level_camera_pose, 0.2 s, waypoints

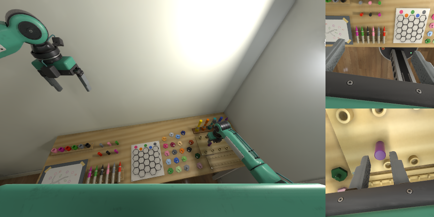R 373 830 376, 0 100 0, 98 0 17, 32. L -366 302 369, 0 100 0, 100 0 0, 110. Base. Head 0 49. Camera 901, 0 76 65, 100 0 0
R593707344500600500598500517032 L409576342500600500600500500110 B500500500 E500500

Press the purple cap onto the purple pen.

R593708344500600500598500517032
